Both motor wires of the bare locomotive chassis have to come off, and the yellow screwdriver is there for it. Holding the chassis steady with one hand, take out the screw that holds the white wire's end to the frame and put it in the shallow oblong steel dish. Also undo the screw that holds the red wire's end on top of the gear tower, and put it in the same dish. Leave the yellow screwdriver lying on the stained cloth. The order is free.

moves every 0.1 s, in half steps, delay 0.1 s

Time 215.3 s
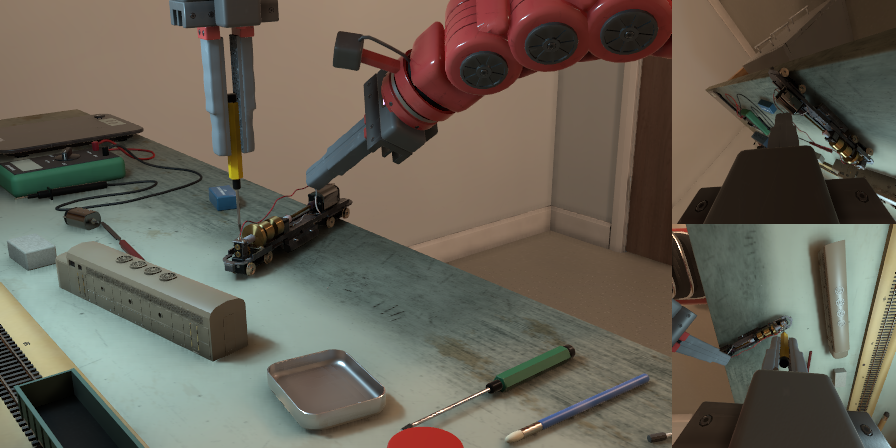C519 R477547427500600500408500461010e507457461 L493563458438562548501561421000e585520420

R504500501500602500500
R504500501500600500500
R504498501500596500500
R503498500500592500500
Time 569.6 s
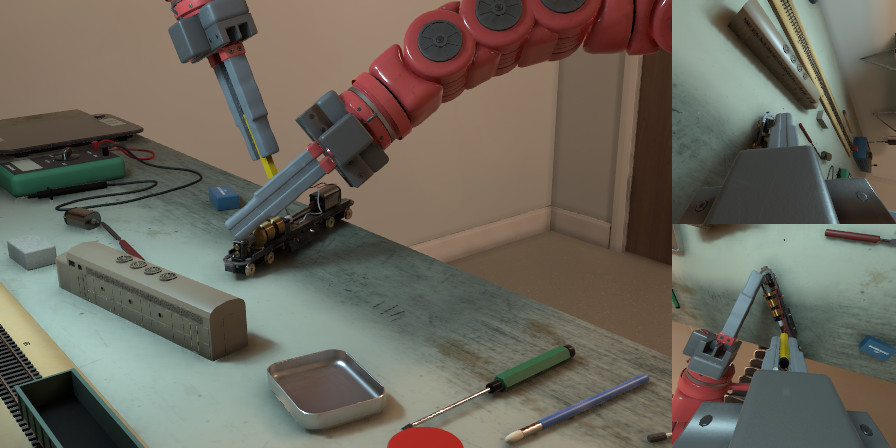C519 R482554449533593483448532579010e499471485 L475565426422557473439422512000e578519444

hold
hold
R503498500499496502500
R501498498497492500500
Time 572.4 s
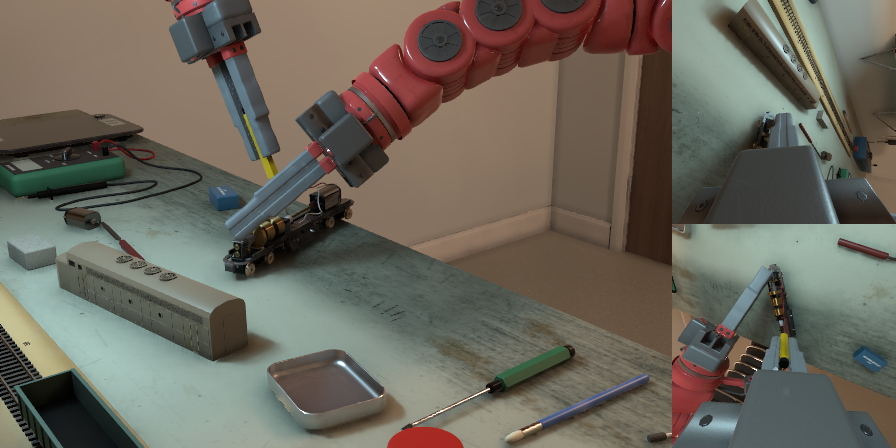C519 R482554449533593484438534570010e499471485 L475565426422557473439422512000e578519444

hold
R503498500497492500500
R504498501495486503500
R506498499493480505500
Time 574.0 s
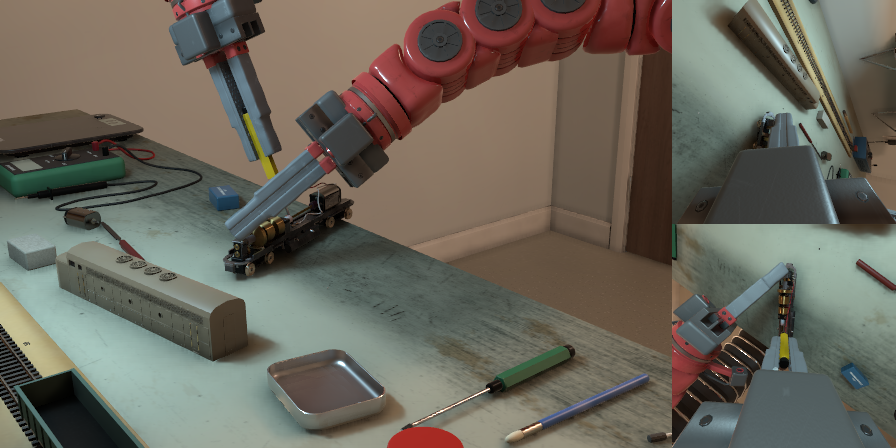C519 R482554449533593483421537549010e499472485 L475565426422557473439422512000e578519444

hold
hold
R504498498498492503500
R502498497495484503500
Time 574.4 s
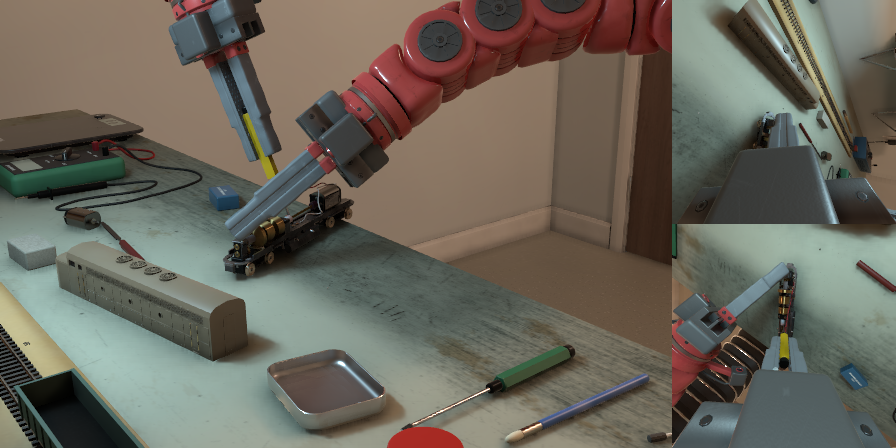C519 R482554449533593484421537549010e499472485 L475565426422557473439422512000e578519444

R503498500492480504500
R503498500492480504500
R503498500495484503500
hold
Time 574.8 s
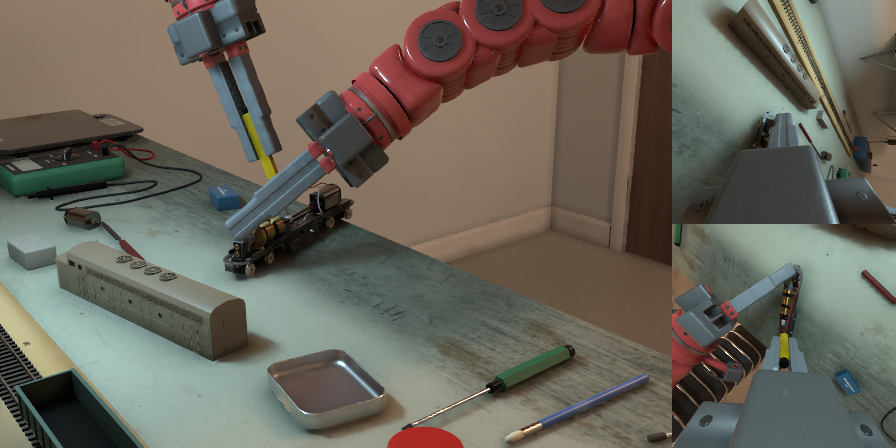C519 R482554449533593483415537538010e499472485 L475565426422557473439422512000e578519444

hold
hold
hold
hold
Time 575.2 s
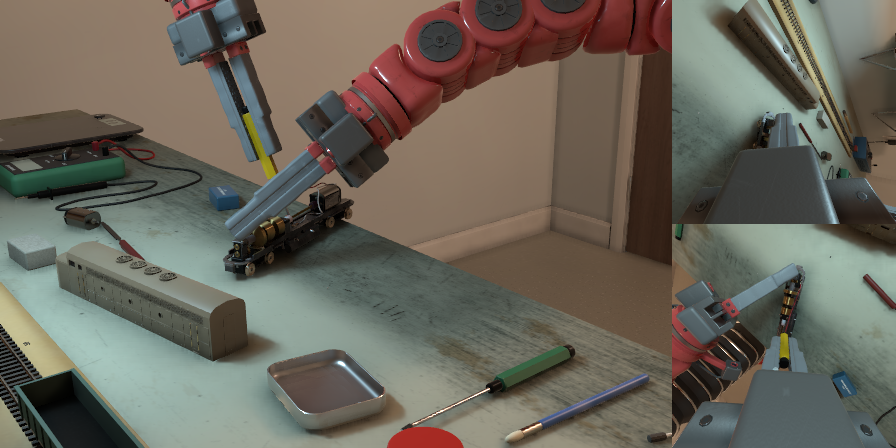C519 R482554449533593484414537536010e499472484 L475565426422557473439422512000e578519444

hold
hold
hold
hold
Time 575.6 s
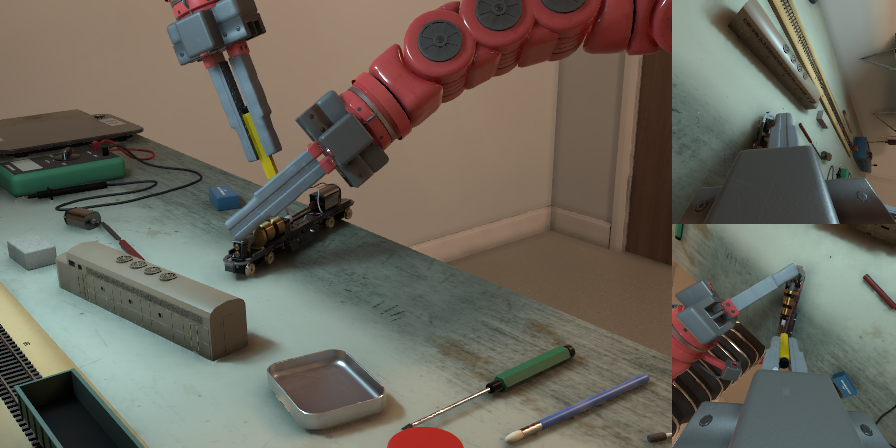C519 R482554449533593484414537536010e499472484 L475565426422557473439422512000e578519444

R503498500499494502500
R503498500495486503500
R503498500492480504500
R503498500492478504500
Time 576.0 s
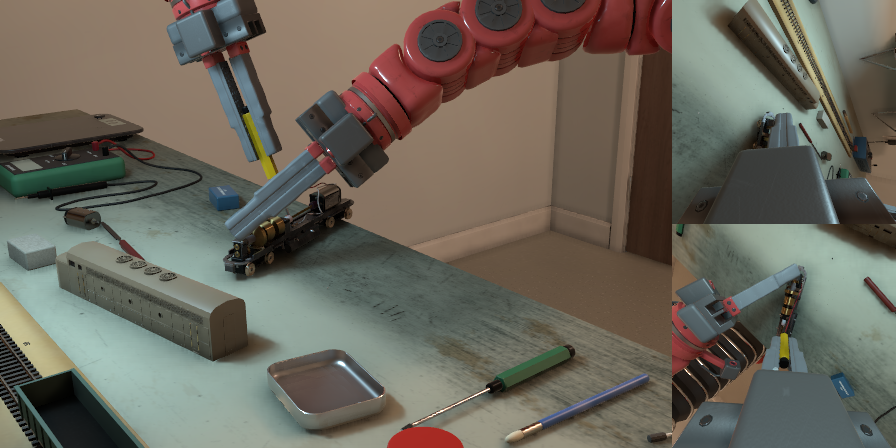C519 R482554449533593484412536531010e499472484 L475565426422557473439422512000e578519444

hold
hold
hold
hold
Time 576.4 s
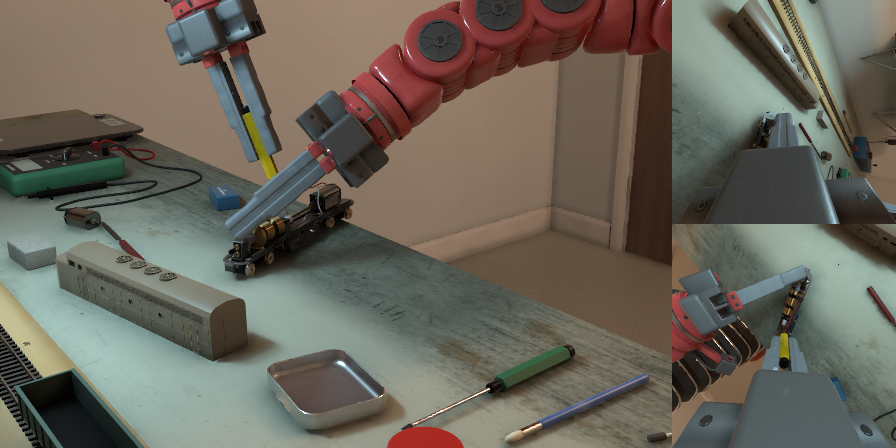C519 R482554449533593484410536523010e499472484 L475565426422557473439422512000e578519444

hold
hold
hold
hold
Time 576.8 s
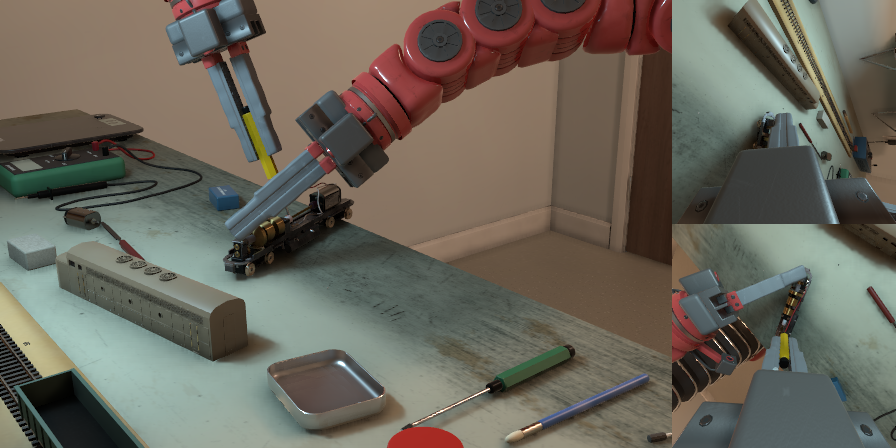C519 R482554449533593484410536523010e499472484 L475565426422557473439422512000e578519444

hold
hold
R503498500498492503500
R501498498495484503500
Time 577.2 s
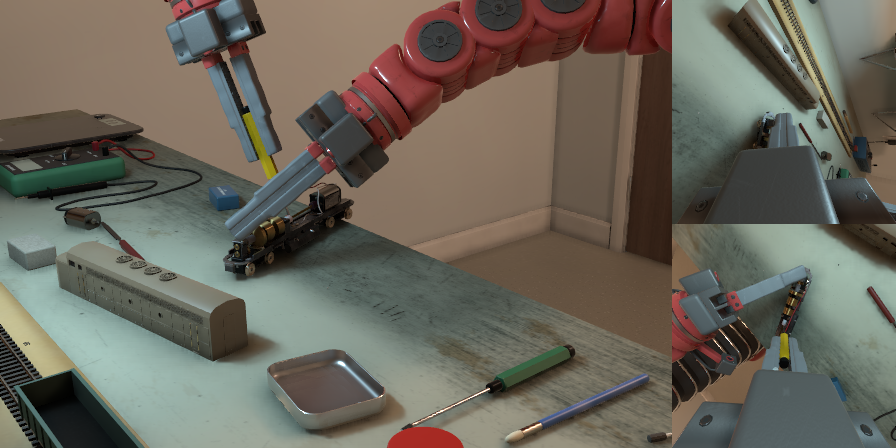C519 R482554449533593484410536523010e499472484 L475565426422557473439422512000e578519444

R502498501492480504500
R503498500492480504500
R503498500495484503500
hold
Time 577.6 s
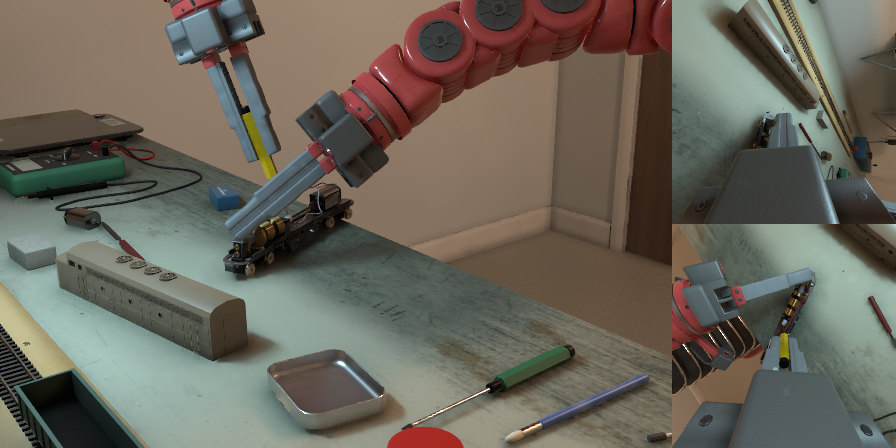C519 R482554449533593483407535512010e499472485 L475565426422557473439422512000e578519444

hold
hold
hold
R503496500
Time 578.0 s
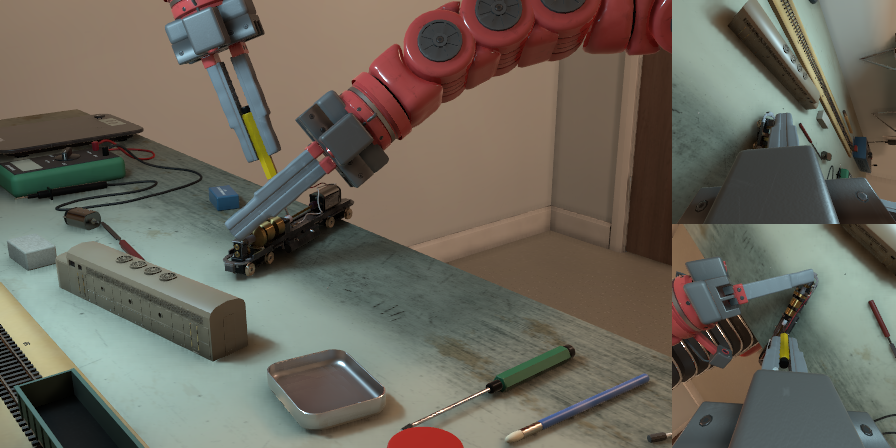C519 R482554449533593484407535509010e499472484 L475565426422557473439422512000e578519444

R500494500
R500492500
R499490502
hold
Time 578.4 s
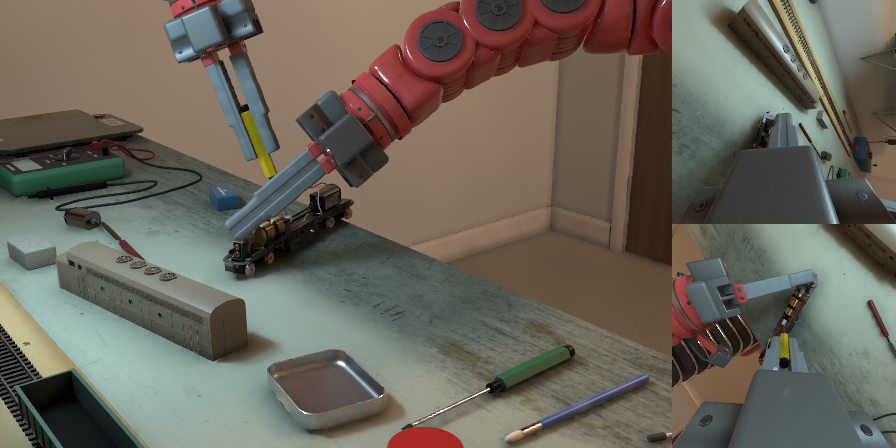C519 R482553449533593484407535509010e499472484 L475565426422557473439422512000e578519444

hold
hold
hold
R504496498500500503500
R504496498502500504500
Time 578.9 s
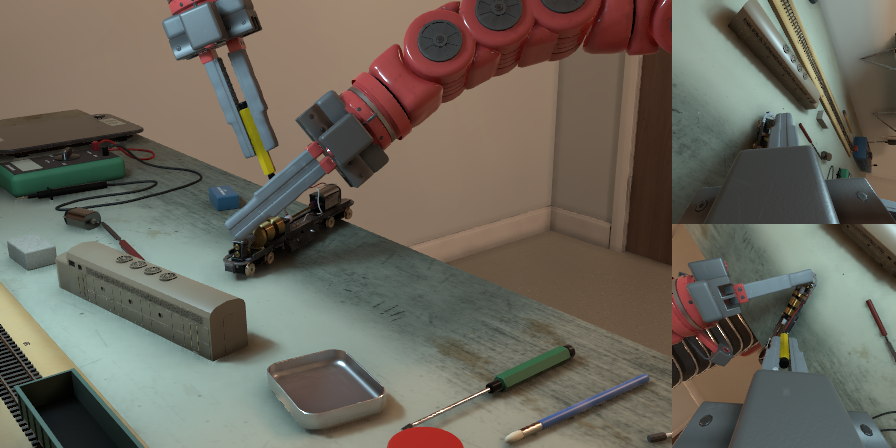C519 R481553449533593484407535509010e499471484 L475565426422557473439422512000e578519444

R506496499502500504500
R506496499503500505500
R508496499503500505500
hold
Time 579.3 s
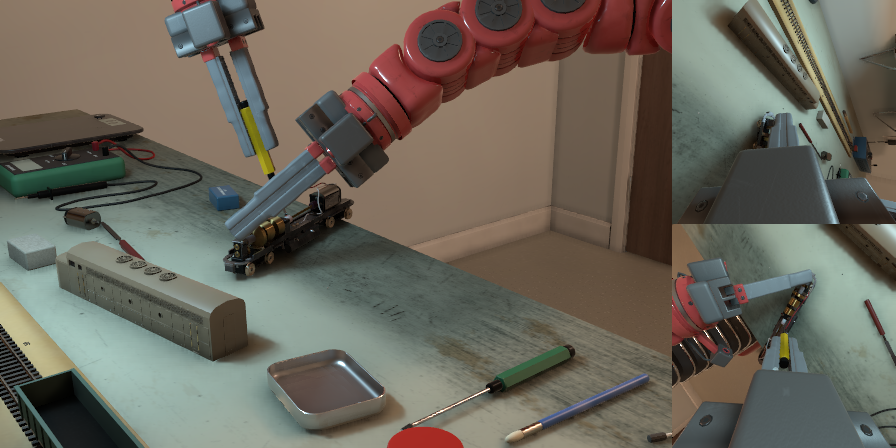C519 R481552449531594485406532509010e500470485 L475565426422557473439422512000e578519444

R506496499502500504500
hold
hold
hold
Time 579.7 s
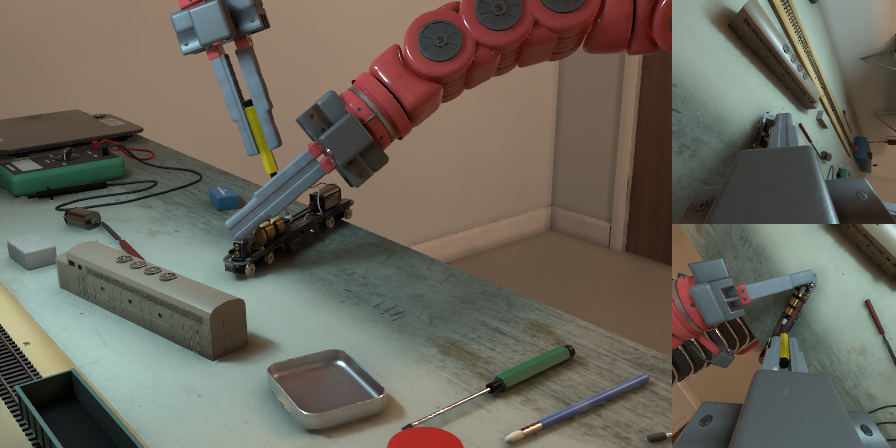C519 R482552449529595486405530510010e501468484 L475565426422557473439422512000e578519444

hold
hold
R503498500509538495500
R503498500521574489500
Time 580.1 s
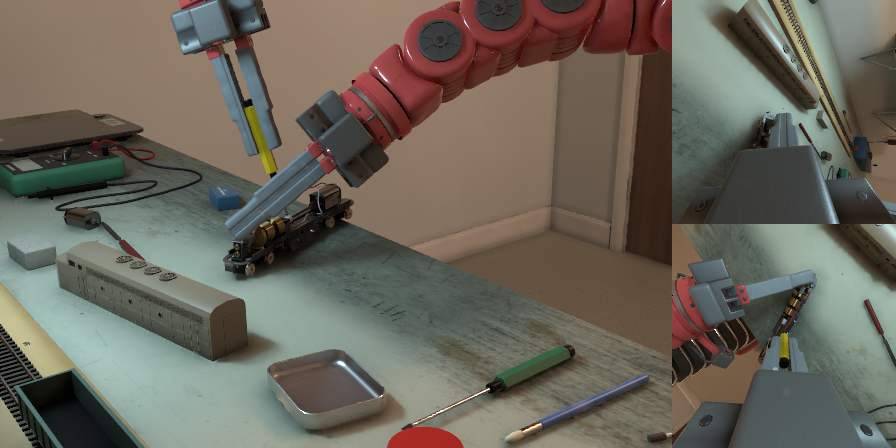C519 R482552449528595486405530510010e501468484 L475565426422557473439422512000e578519444

R504498501530604485500
R504496498534612483500
R503496500535616482500
R502496497534608483500
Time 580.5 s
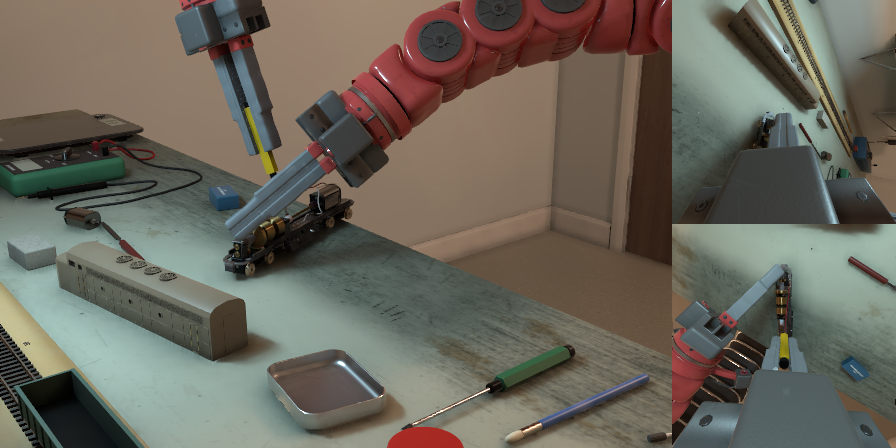C519 R482552448528595486434530569010e501468485 L475565426422557473439422512000e578519444

R504498498520566490500
R504498498507518498500
R503498500499492502500
hold
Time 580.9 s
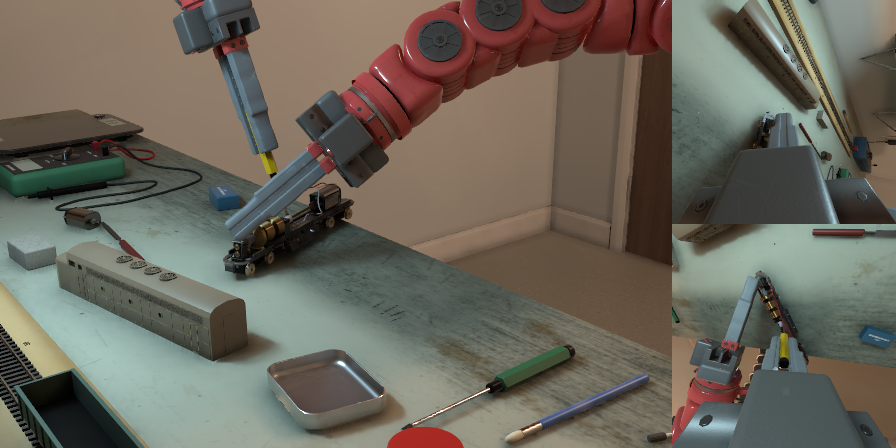C519 R482552448528595486455526586010e500468484 L475565426422557473439422512000e578519444

hold
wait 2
R504500501
R506502502
hold
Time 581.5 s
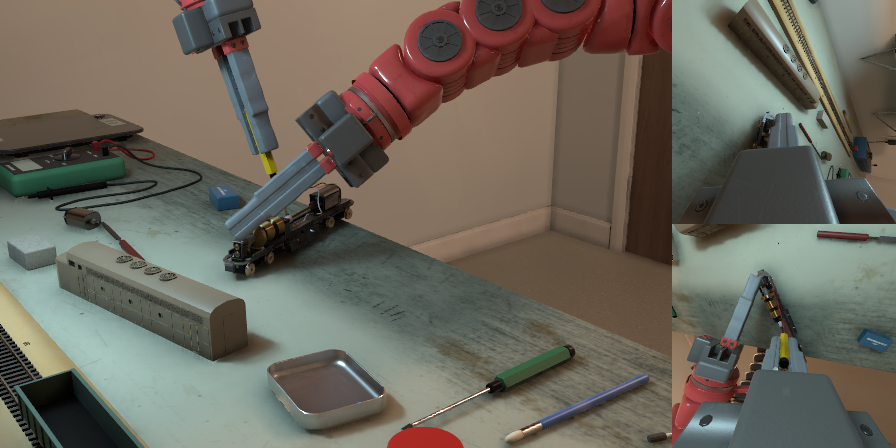C519 R482552448529595486452526584010e500468484 L475565426422557473439422512000e578519444

hold
hold
R506498499
R507500498
hold
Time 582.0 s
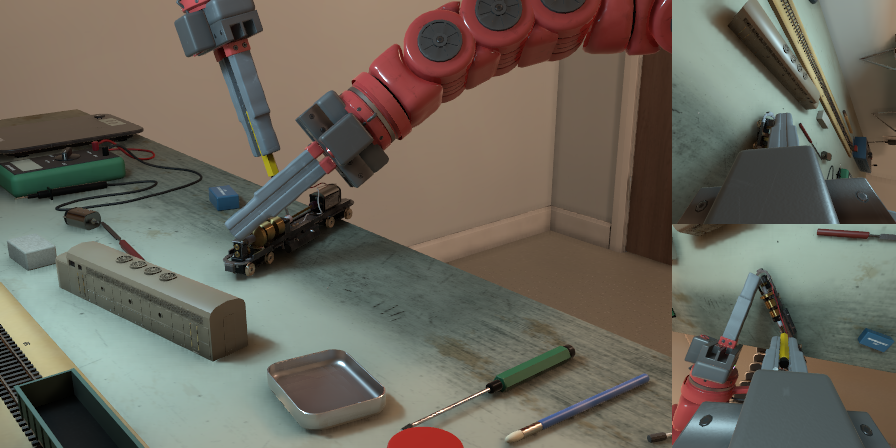C519 R483553448528595486452526584010e500468484 L475565426422557473439422512000e578519444

hold
hold
hold
hold
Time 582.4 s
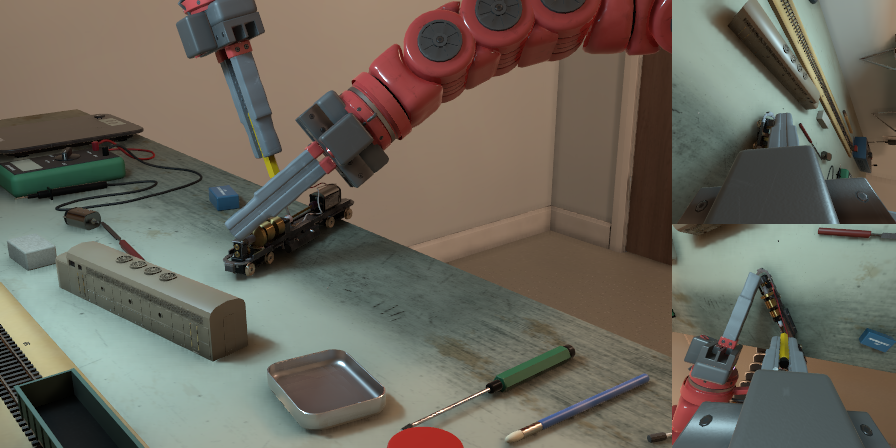C519 R483553448528595486452526584010e501468484 L475565426422557473439422512000e578519444

hold
hold
hold
R503498500497496500500
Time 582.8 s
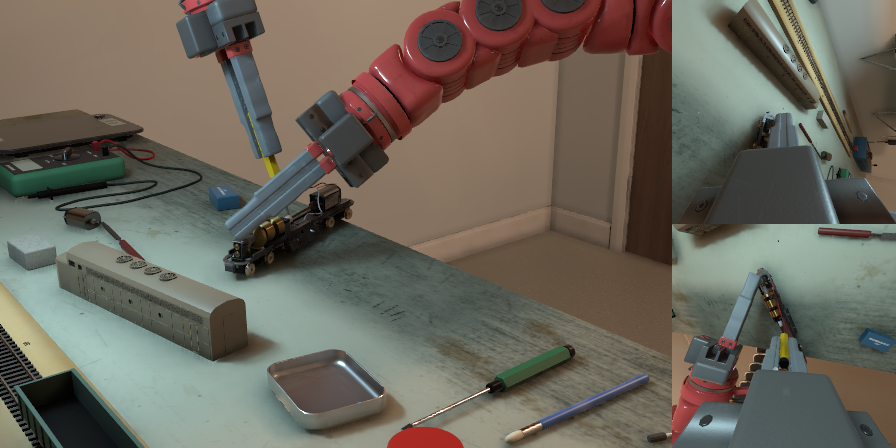C519 R483553448528595486452526584010e501468484 L475565426422557473439422512000e578519444

R503498500497494500500
R504496501496490502500
R504496501496490502500
R503498500497492500500
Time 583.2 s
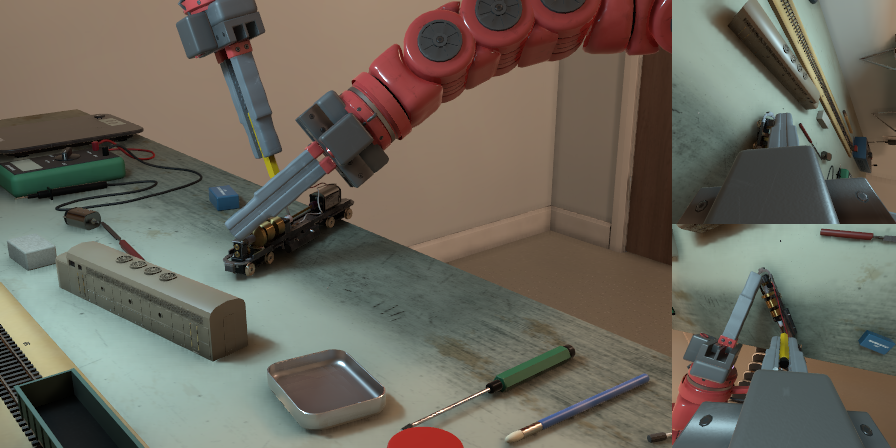C519 R483553448528595486449527582010e501468485 L475565426422557473439422512000e578519444

hold
hold
hold
hold
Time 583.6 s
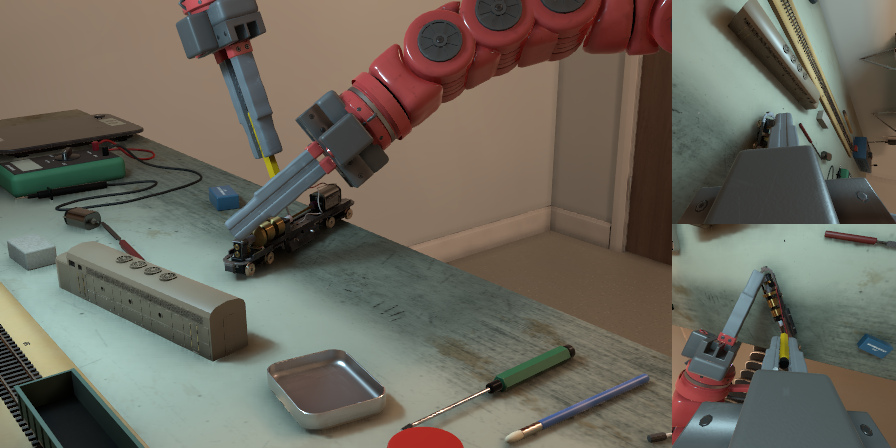C519 R483553448529595486447528580010e501468485 L475565426422557473439422512000e578519444

R504496498499496502500
R504496498498492503500
R503496500496490502500
R504496501496490502500
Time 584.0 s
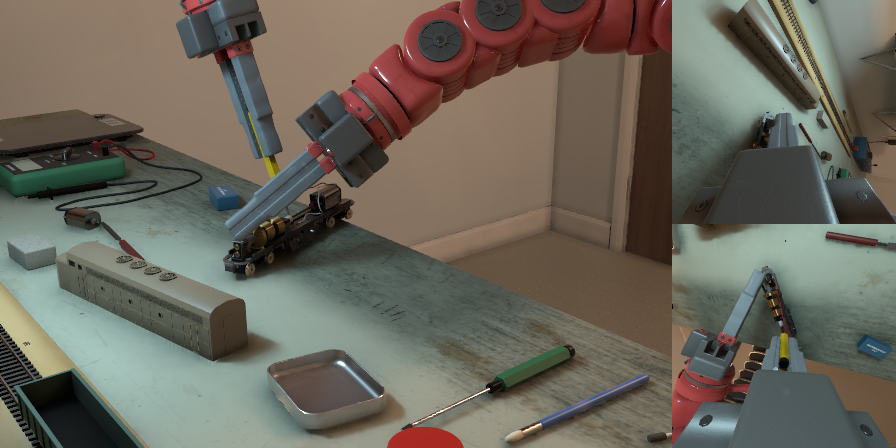C519 R483553448528595486445528579010e501468485 L475565426422557473439422512000e578519444

hold
hold
R504498498500498500500
hold
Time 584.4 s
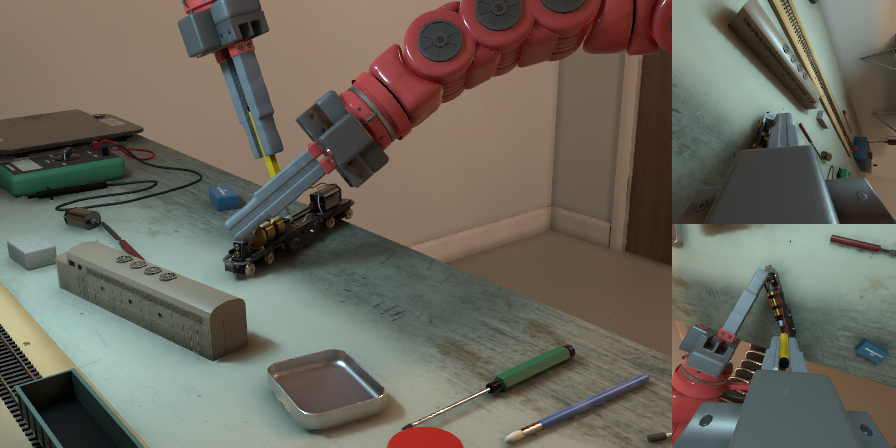C519 R483553448528595486442529576010e501468485 L475565426422557473439422512000e578519444

hold
hold
R501498498498496499500
R503496500497492500500
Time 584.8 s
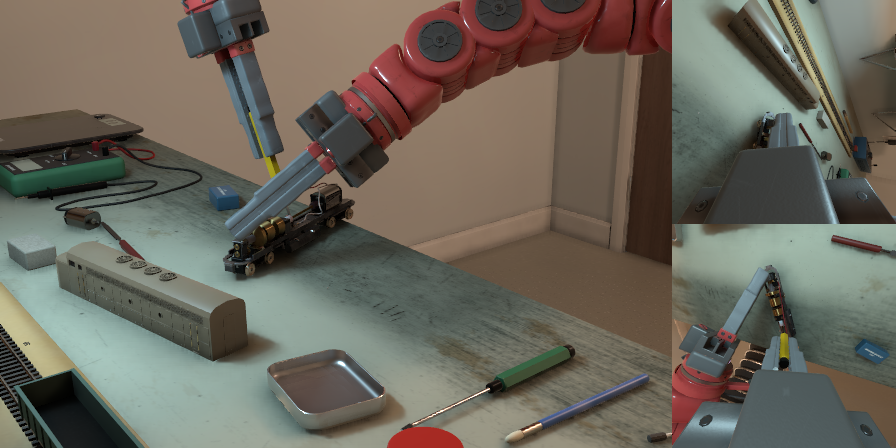C519 R483553448528595486441529576010e501468485 L475565426422557473439422512000e578519444

R503496500496490502500
R503498500496490502500
hold
R502498501
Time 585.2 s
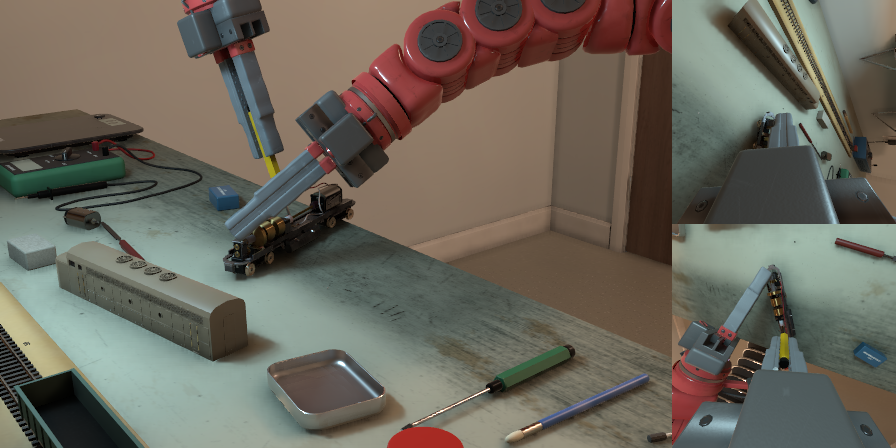C519 R483553448528595486438530572010e501468485 L475565426422557473439422512000e578519444

hold
hold
hold
R503496500499496502500
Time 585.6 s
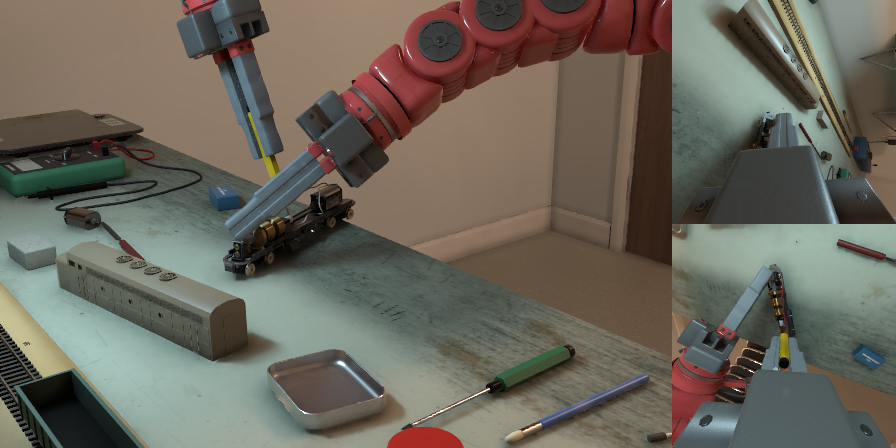C519 R483553448529595485437530571010e501468485 L475565426422557473439422512000e578519444

R504498498499492502500
R504496498498488503500
R504498498498488503500
hold
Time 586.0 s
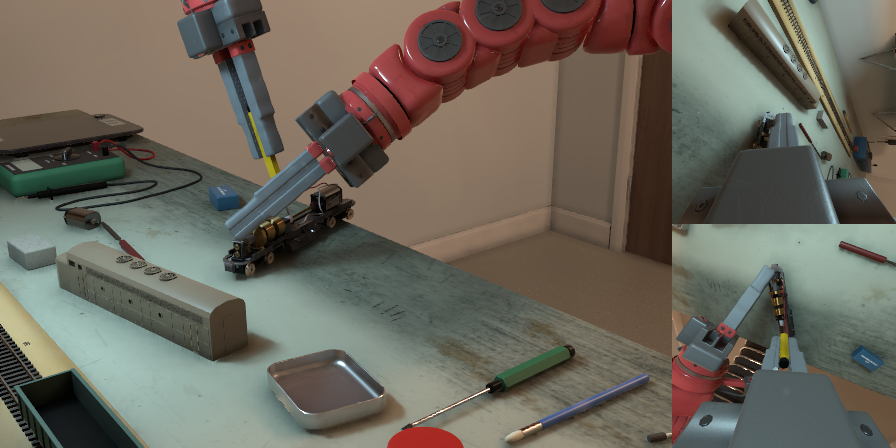C519 R483553448529595486434530569010e501468485 L475565426422557473439422512000e578519444

hold
hold
hold
hold
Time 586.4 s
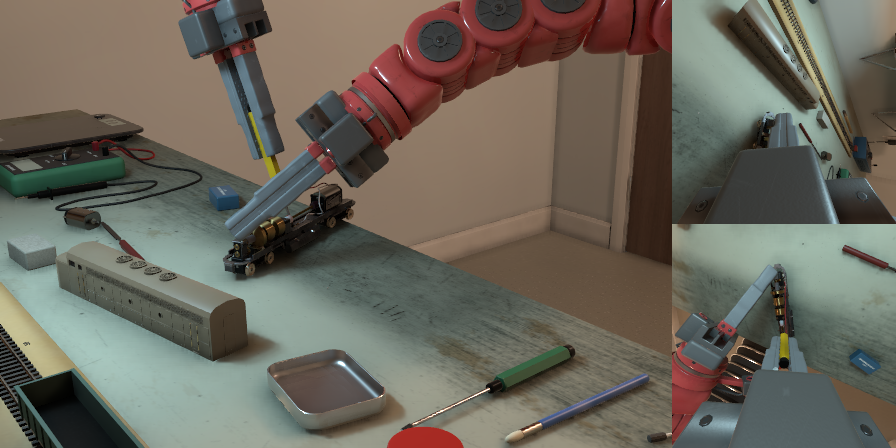C519 R483553448528595486431530566010e501468485 L475565426422557473439422512000e578519444

hold
hold
hold
hold
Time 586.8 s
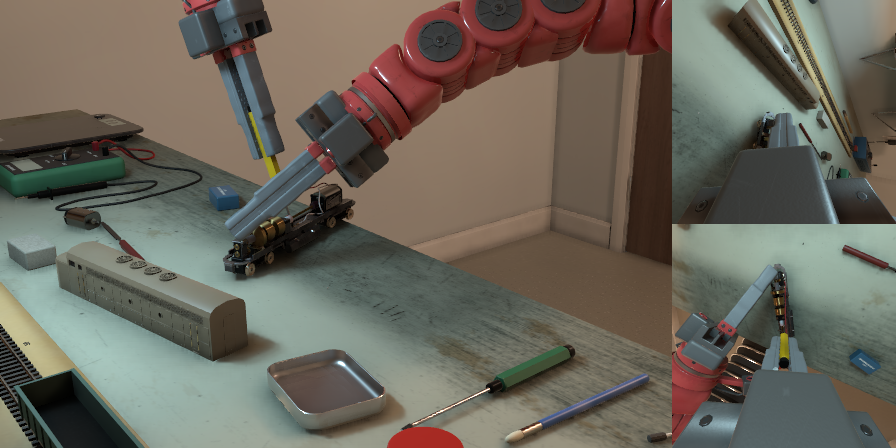C519 R483553448528595486431530566010e501468485 L475565426422557473439422512000e578519444

hold
R503496500497492500500
R504496501496486502500
R504498501493480502500
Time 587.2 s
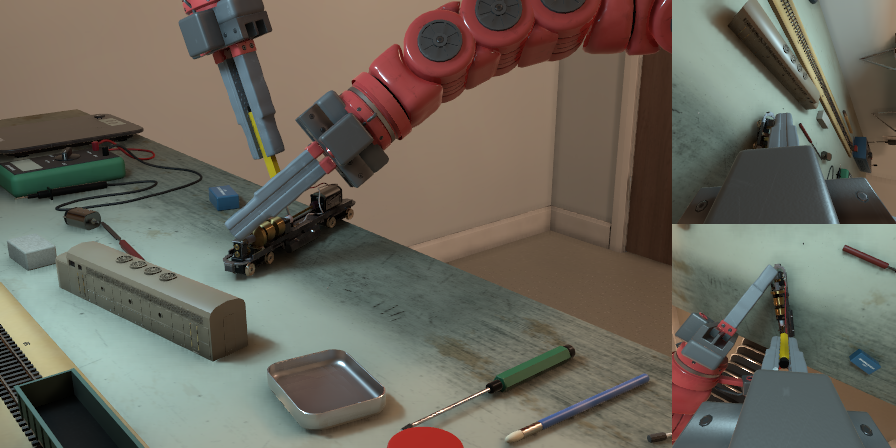C519 R483553448528595486431530565010e501468485 L475565426422557473439422512000e578519444

R503498500493478502500
hold
hold
R503496500499496502500
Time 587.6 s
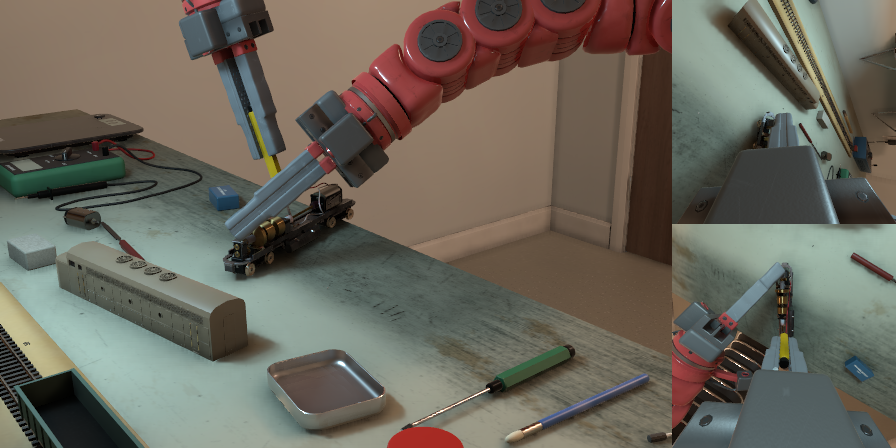C519 R483553448529595486424532556010e501469485 L475565426422557473439422512000e578519444

hold
hold
R503498500
R503498500499496502500
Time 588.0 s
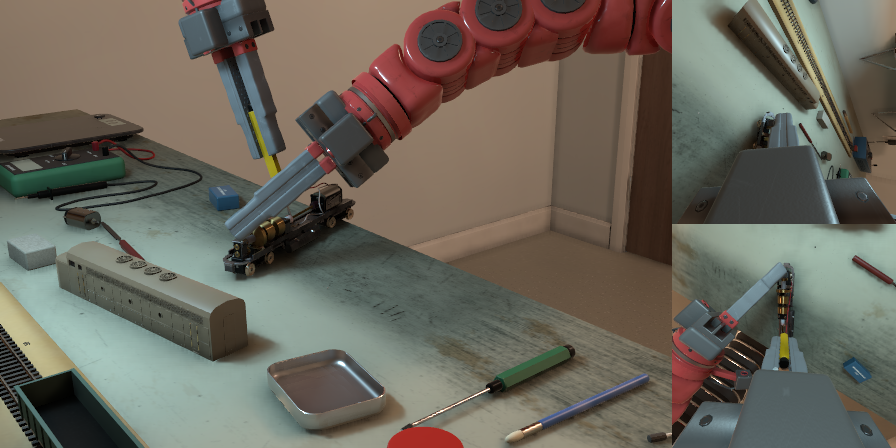C519 R483553448529595486423531555010e501468485 L475565426422557473439422512000e578519444

R503498500496490502500
R503498500495484503500
R501498498493480502500
R503496500495480503500
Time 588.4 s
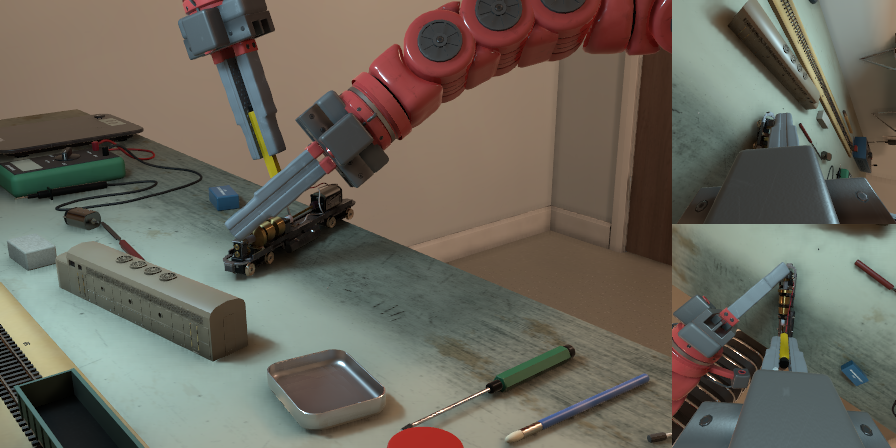C519 R483553448528595486419532550010e501468485 L475565426422557473439422512000e578519444

hold
R503496500
hold
hold
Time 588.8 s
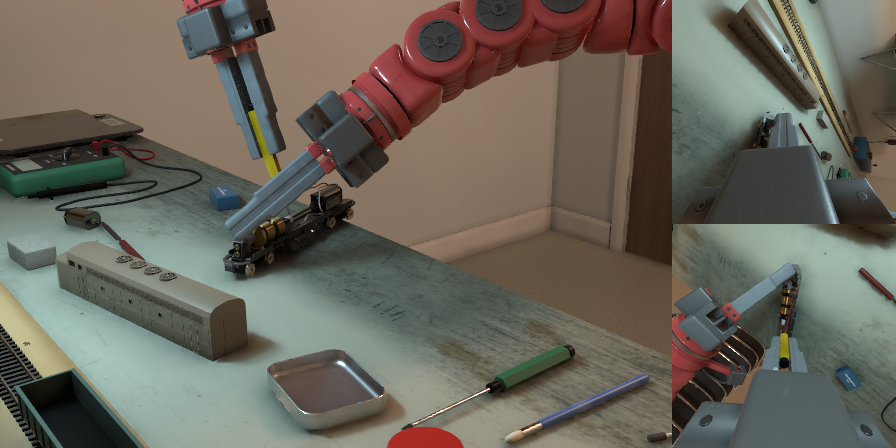C519 R483553448528595486415532543010e501468485 L475565426422557473439422512000e578519444

R501498498497492500500
R501498498496486502500
R503498500495480503500
R503498500495480503500
R503498500495484503500
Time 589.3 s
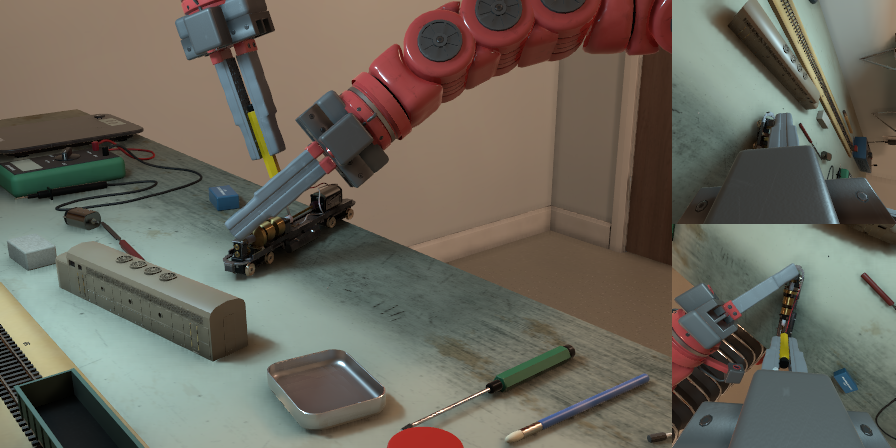C519 R483553448529595486413532537010e501469485 L475565426422557473439422512000e578519444

hold
hold
hold
hold
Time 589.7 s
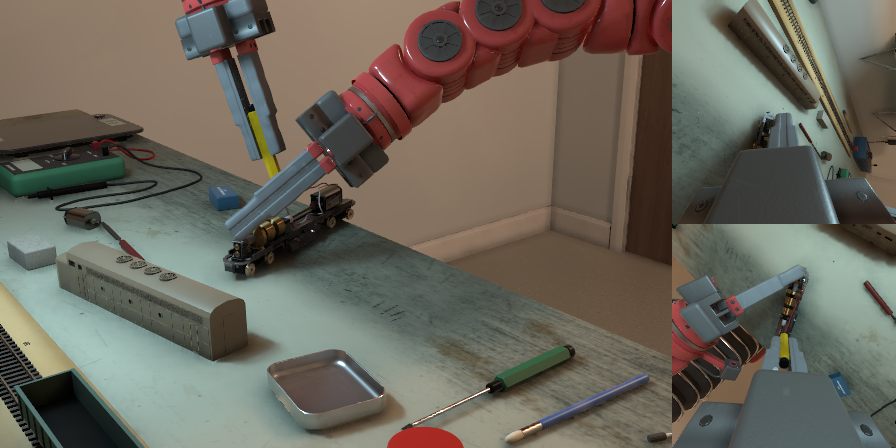C519 R483553448528595486410531530010e501469485 L475565426422557473439422512000e578519444

R503498500497492500500
R503496500496486502500
R503496500495480503500
R503496500495480503500
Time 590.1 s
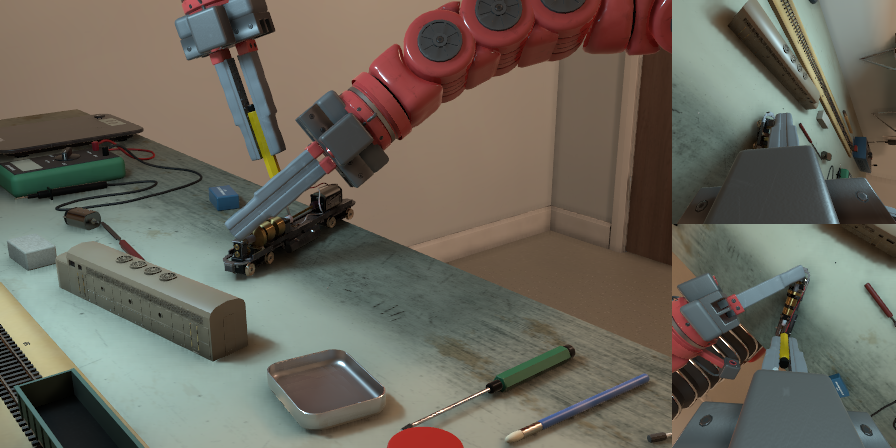C519 R483553448529595486409532527010e501469485 L475565426422557473439422512000e578519444

R503498500496484502500
hold
hold
hold
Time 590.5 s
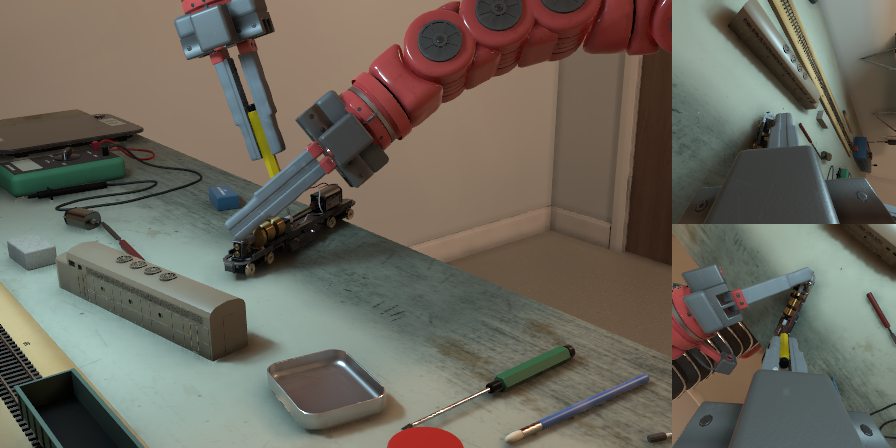C519 R483553448529595486406531517010e501469484 L475565426422557473439422512000e578519444

hold
R503496500496492502500
R503496500495486503500
R502496501492480504500
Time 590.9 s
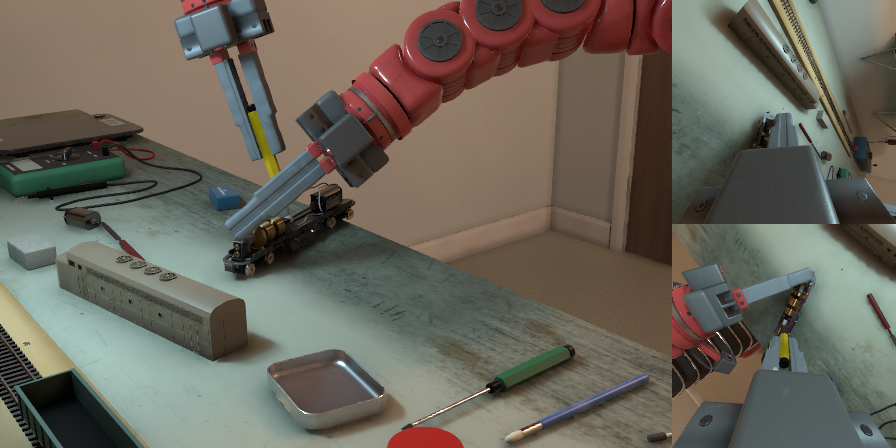C519 R483553448529595486406531516010e501469484 L475565426422557473439422512000e578519444

R503498500493478502500
R503498500496484502500
hold
hold
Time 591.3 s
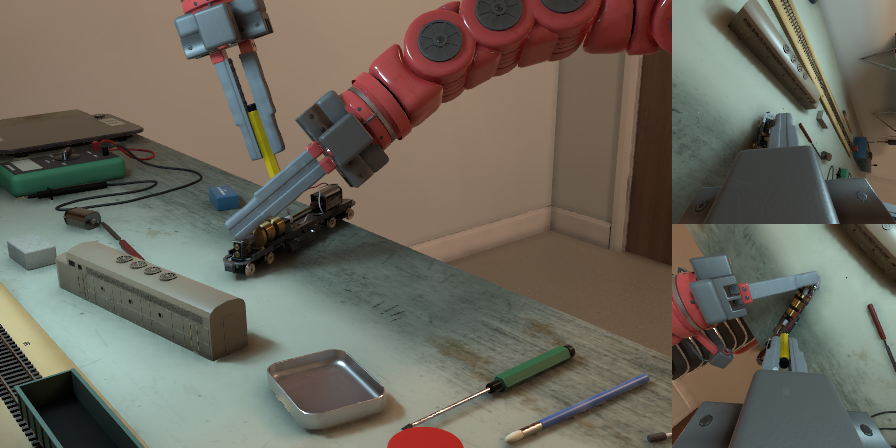C519 R483553448529595486405530505010e501469485 L475565426422557473439422512000e578519444

hold
hold
hold
R501494498
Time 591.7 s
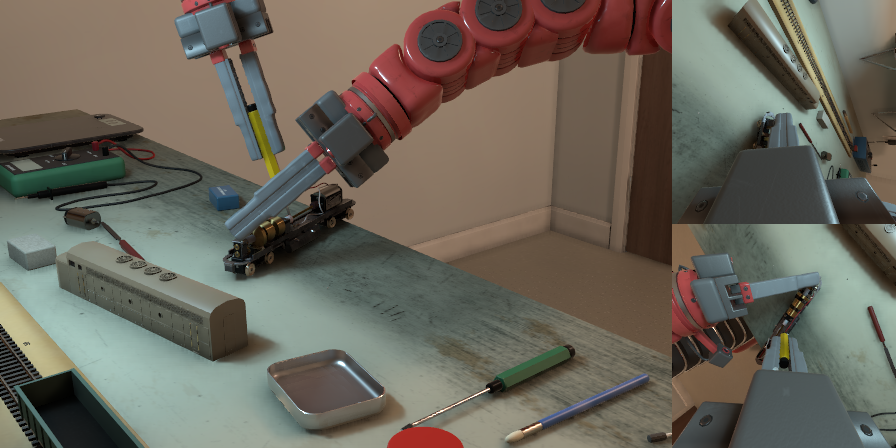C519 R483553448529595486404529503010e501469485 L475565426422557473439422512000e578519444

R500492500
R499490502
R499492502
R499492502
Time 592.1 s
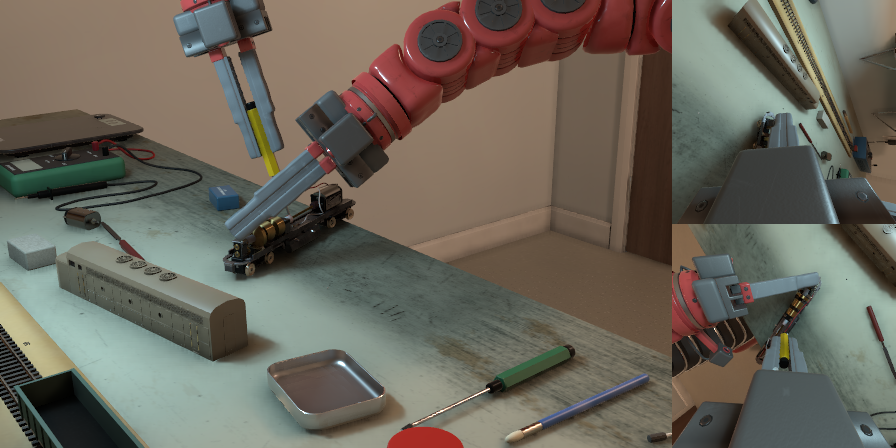C519 R483553448529595486404529503010e501469485 L475565426422557473439422512000e578519444

hold
hold
R503498500
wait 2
R503496500511536496500
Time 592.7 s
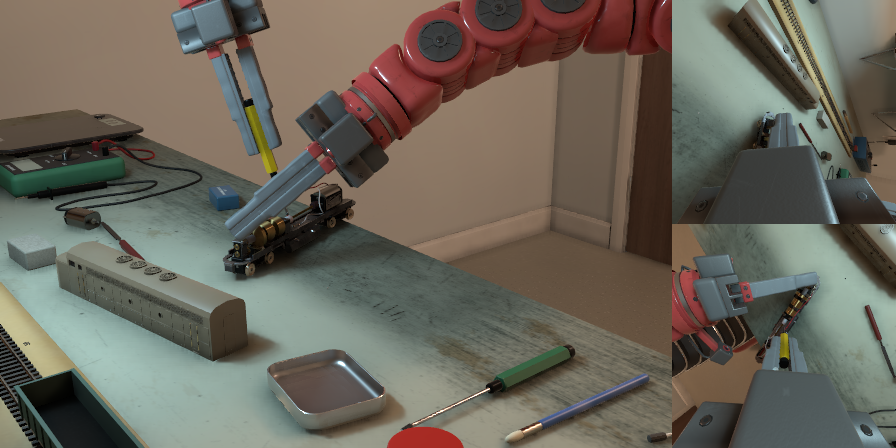C519 R482552449529595486404529503010e501468485 L475565426422557473439422512000e578519444

R503496500521574489500
R504496501530602485500
R503498500534612483500
R503498500535616482500
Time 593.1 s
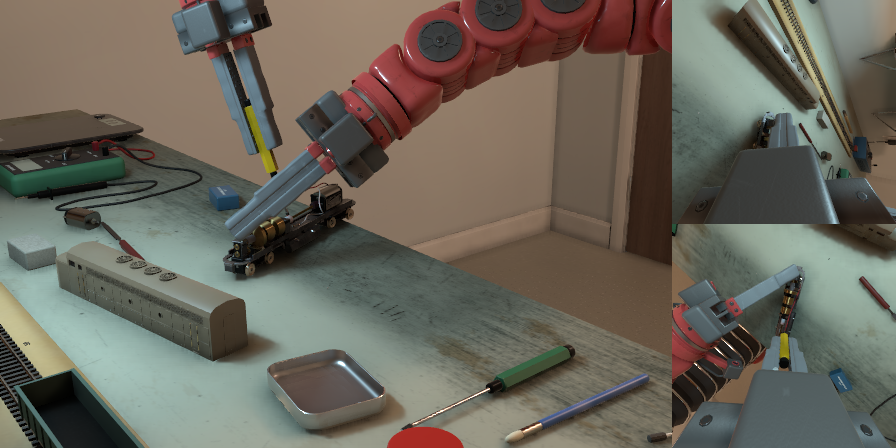C519 R482552449528595486415532542010e501468485 L475565426422557473439422512000e578519444

R502498497534608483500
R504496498520566490500
R504496498507518498500
R504496501498492503500
